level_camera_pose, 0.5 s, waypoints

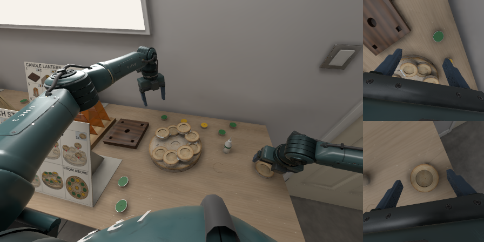R 346 488 282, 17 93 33, 90 0 -44, 92. L -133 376 566, 0 100 1, 83 -1 55, 86. Base. Head 12 42. Camera 541, 0 67 74, 100 0 0
R587622320517593533590500456092 L467594392500600501583499555086 B500500500 E500500

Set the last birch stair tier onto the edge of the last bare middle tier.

R586630320
